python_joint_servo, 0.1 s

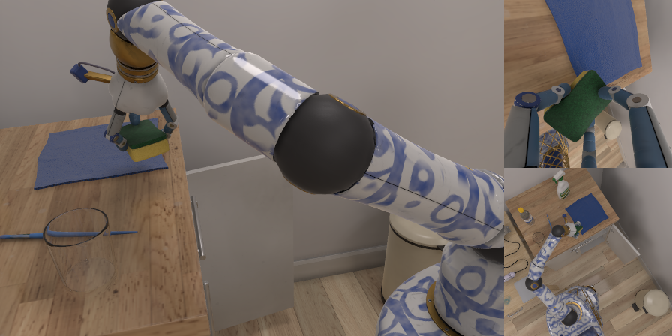R joints -18 57 -96 77 54 73 73, 539 -331 978, 13 -47 -87, -74 -63 22, 49, tips 0 -38 147, 23 13 146, -27 19 147. Torso joints 368. Camera 476 438 1326, -14 -85 -50, -98 20 -5
arm.servo_j([-0.313, 1.001, -1.670, 1.339, 0.938, 1.278, 1.273])
arm.gripper.move(0.049)
arm.move_thumb(0.000, -0.038, 0.147)
arm.move_index(0.023, 0.013, 0.146)
arm.move_middle(-0.027, 0.019, 0.147)
torso.move(0.368)

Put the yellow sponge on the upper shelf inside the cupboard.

arm.servo_j([-0.256, 0.911, -1.619, 1.423, 0.994, 1.203, 0.999])
arm.gripper.move(0.034)
arm.move_thumb(0.000, -0.035, 0.147)
arm.move_middle(-0.024, 0.014, 0.146)
torso.move(0.367)
